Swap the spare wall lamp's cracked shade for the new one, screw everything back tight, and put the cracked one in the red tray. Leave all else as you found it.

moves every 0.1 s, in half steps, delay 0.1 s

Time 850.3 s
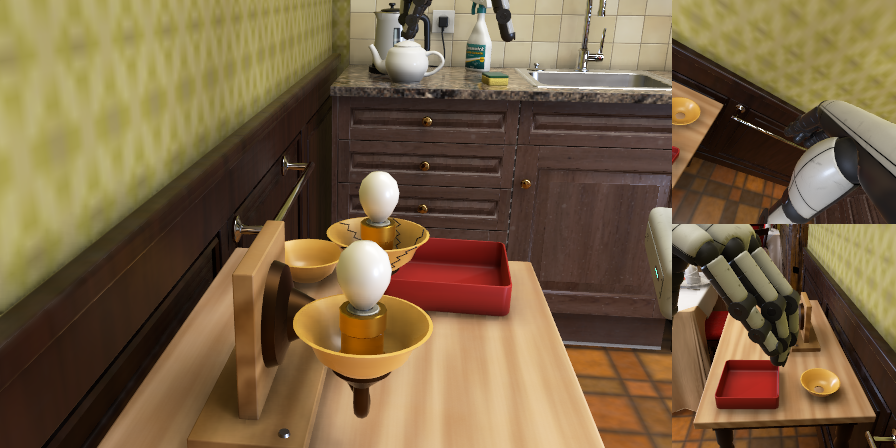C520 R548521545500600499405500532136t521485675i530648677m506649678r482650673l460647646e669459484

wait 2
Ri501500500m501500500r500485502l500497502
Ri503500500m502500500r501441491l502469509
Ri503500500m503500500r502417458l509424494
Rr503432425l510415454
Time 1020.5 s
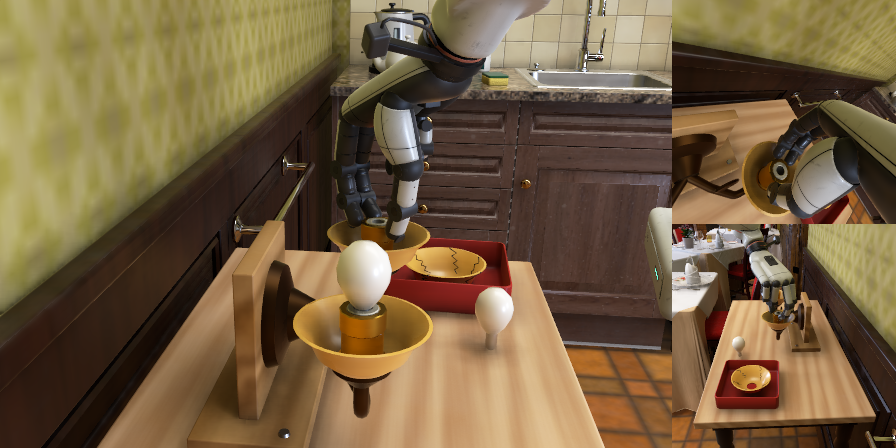C520 R512565433500600500447500585037t519537677i534595678m509596678r486561579l469560572e614472465

R561444503499484502500t502492500m500508500r500496506l501497508
R590462504r500498508
R606488503500500500500r500500505l500500504
R606514503i500501500r500501505l501500502
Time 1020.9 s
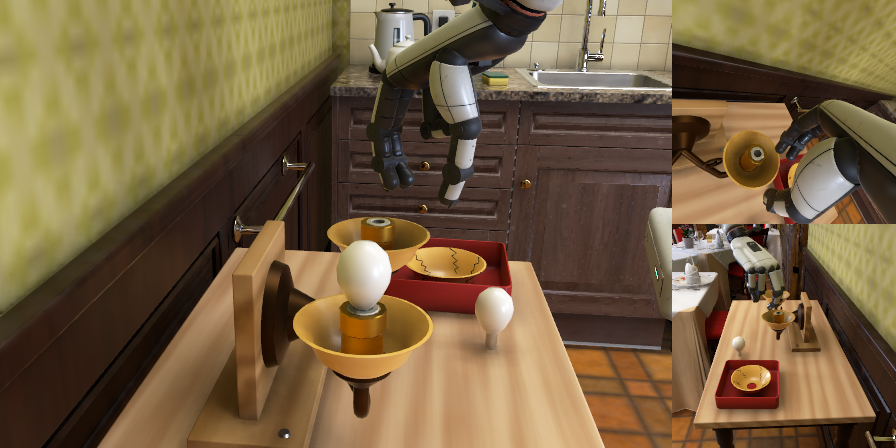C520 R529555433498600500439499579056t521527677i533605678m509605678r486558589l469556581e631462475

R590548504r500500503l501500502
R571572503r500500503l501499503
R548584503500500496500r500499502
R527578502
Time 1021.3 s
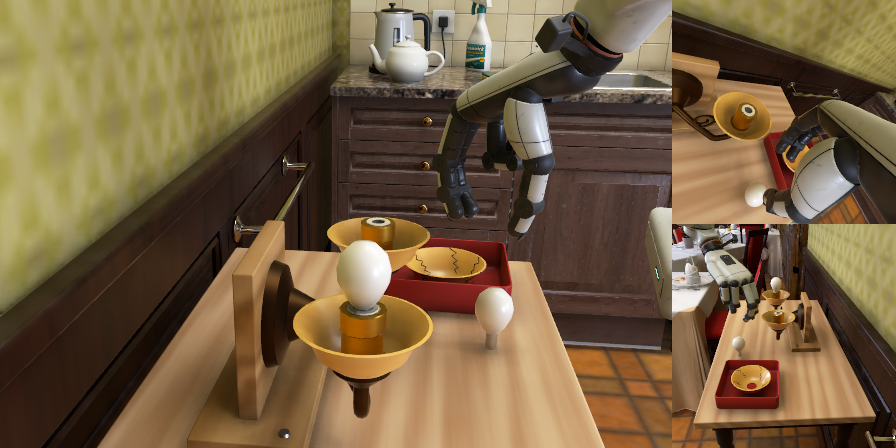C520 R544566433499600500439499579057t521527677i534606678m509605678r486558593l470556584e637461478

R515564501
R506548502
R501528503
R501516503
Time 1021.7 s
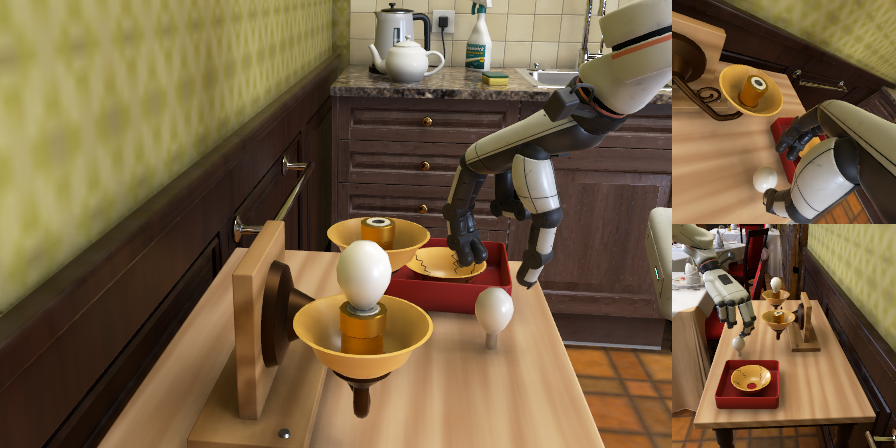C520 R547579433500600500439500579057t521527677i534606678m509605678r486557593l470555584e634462474

R502506501
hold
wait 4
R499498502
hold
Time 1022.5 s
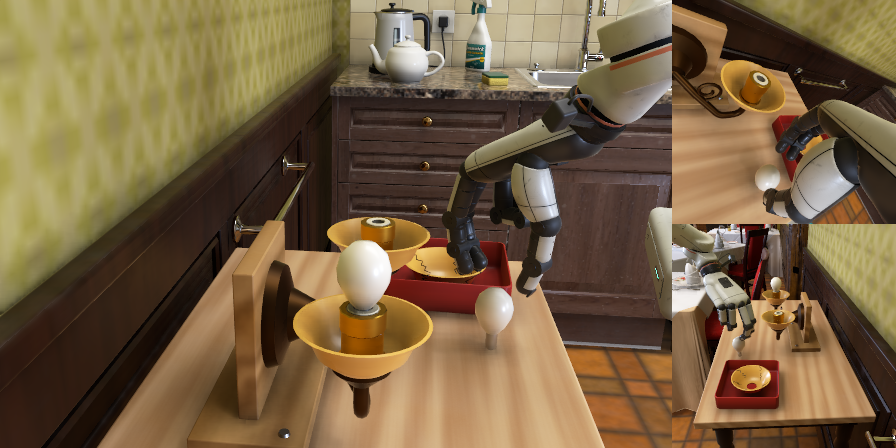C520 R547581433500600500439500579057t521527677i534606678m509605678r486557593l470555584e633462474

hold
hold
R501514503
R502532505
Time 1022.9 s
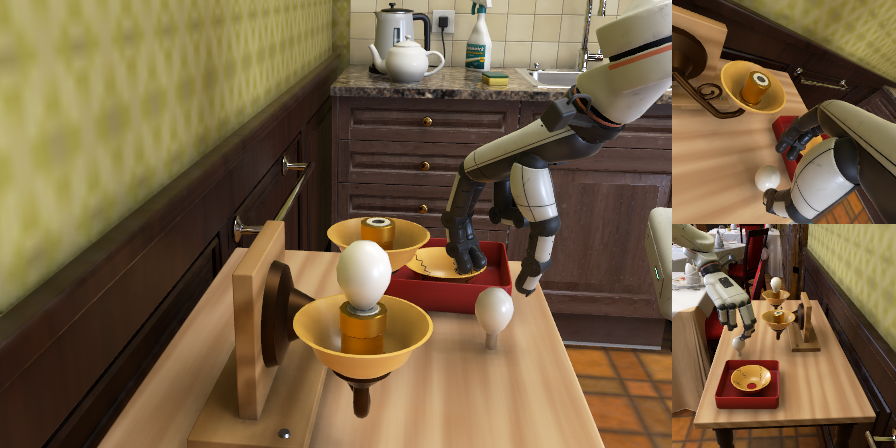C520 R547581433500600500439500579057t521527677i534606678m509605678r486557593l470555584e633462473

R502546505
R503548503
R502538501
R502522501
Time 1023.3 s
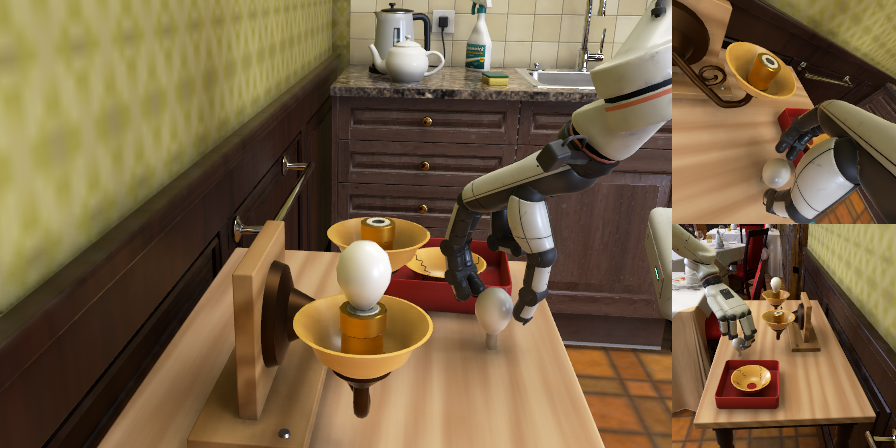C520 R547591434500600500439500579057t521527677i534606678m509605678r486557593l470555584e630464470

R501508503
hold
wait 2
Rt500505500i500495500m500495500
hold
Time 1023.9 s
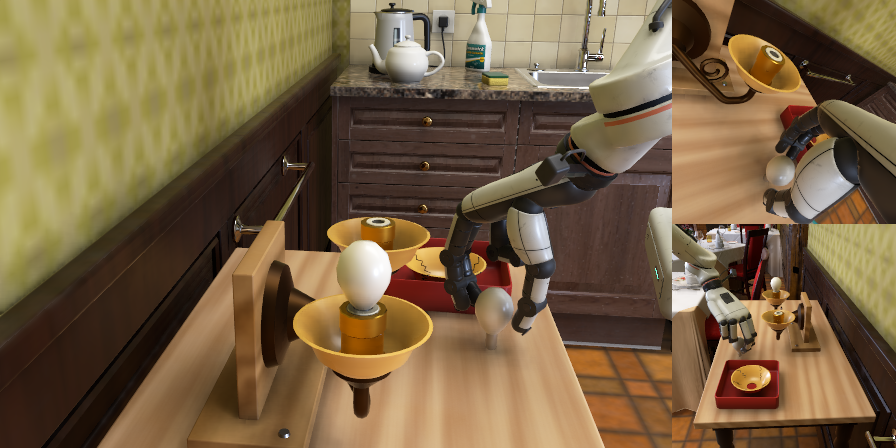C520 R547593434500600500439500579057t521527677i534605678m509605678r486557593l470555584e629465469

Rt500505500i500495500m500495500
Rt500504500i500495500m500495500
Rt500504500i500495500m500495500
Rt500504500i500495500m500495500
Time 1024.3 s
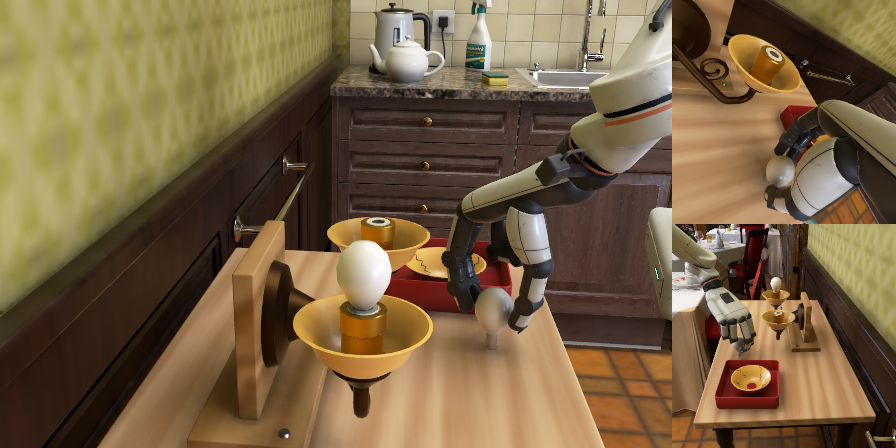C520 R547593434500600500439500579045t522533677i534599678m509599678r486557593l470555584e629465469

Rt500504500i500495500m500495500
Rt500499500i500495500m500495500
Rt500505499i500498499m500498499
Rt501515497i499496499m500496498r500501497l500501497
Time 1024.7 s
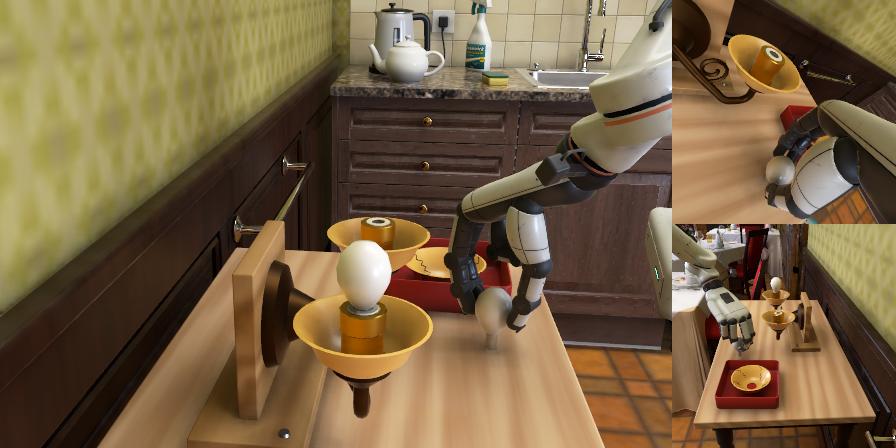C520 R547593434500600500439500579038t522534677i534594678m509594678r486557593l470555584e629465469

Rt502524494i499493498m500493497r500500496l501501496
Rt502523494i499490497m500491496r500500496
R502492501t501522494i498487497m500488496r500500496l501501496
R502482501r500500496
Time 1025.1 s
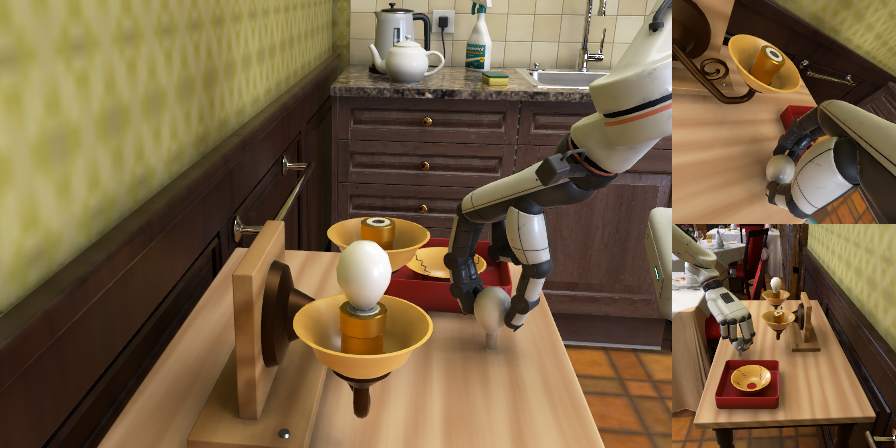C520 R547593434500600500439500579035t522538676i534594678m509594678r486557589l470556580e629464469

R499458502i498488497r500501496l500501497
R497432501t502522494r500501496l500501497
R495406502500498500500
R490392503500496500500r499501496l500501497
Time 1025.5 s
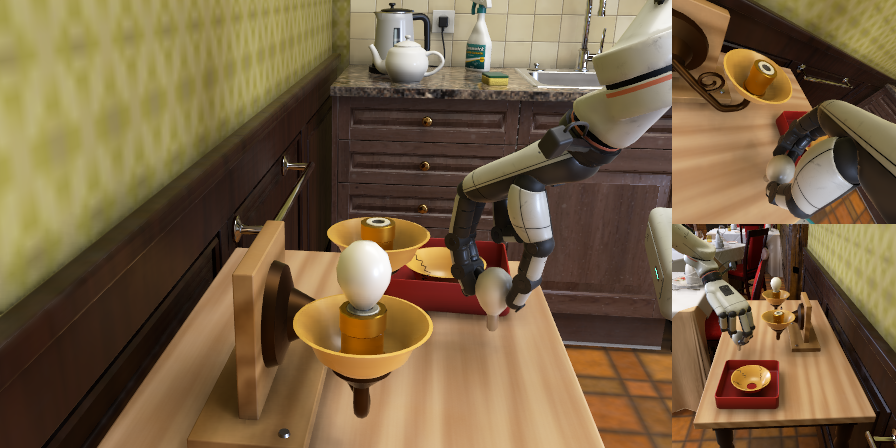C520 R546582434500600500438500579035t521538676i534594678m509594678r486558584l470558576e634462475

R485394501500474500500
R481410499501438498500
R482432502502414501500r500502498l500501498
R486452503501410503500
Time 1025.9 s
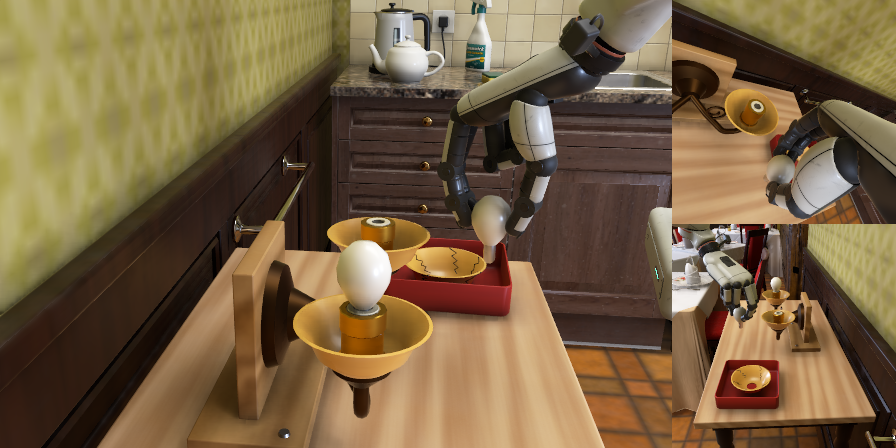C520 R543563433501600500422501563035t521538676i534594678m509594678r486559581l469559574e642459483

R487464501499414502500
R487472501500428500500
R489478502497440501500
R489480502497448501500
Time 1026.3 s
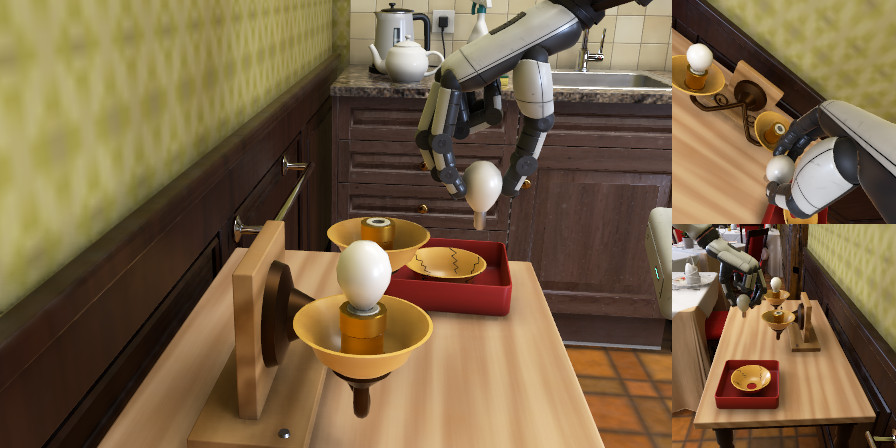C520 R540554433501600501400501499035t521538676i534594678m509594678r486560580l469560572e655457494

R489482502497454501500
R489484502497456501500
R489486502497460501500
R489488502498460499500
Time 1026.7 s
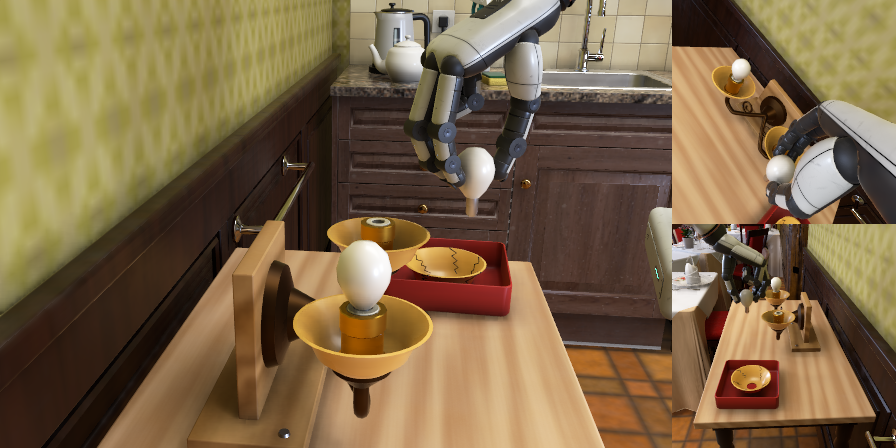C520 R537551434500600501405501468035t521538676i534594678m509594678r486560580l469560572e656458495

R489490502498460499500
R487490501498458499500
R487488501498456499500
R483488500498452499500
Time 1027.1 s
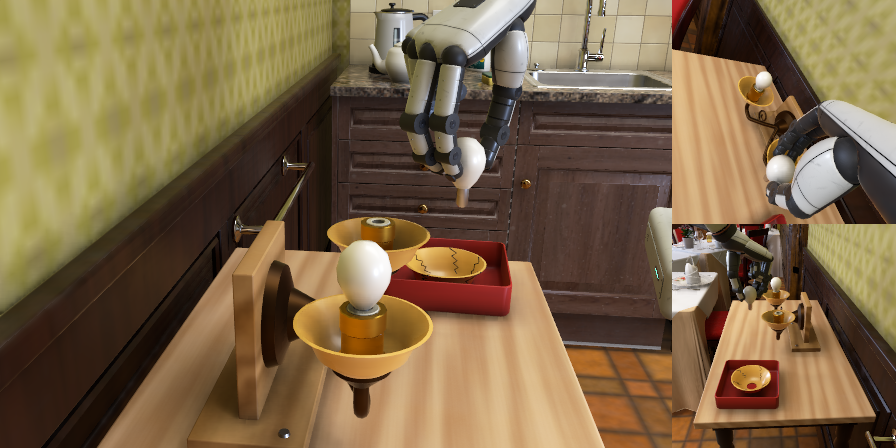C520 R534548434500600501422501437035t521538676i534594678m509594678r486560580l469560572e650458493

R480488501498450499500
R478490502498444499500
R476492502499436497500
R472494500499428497500
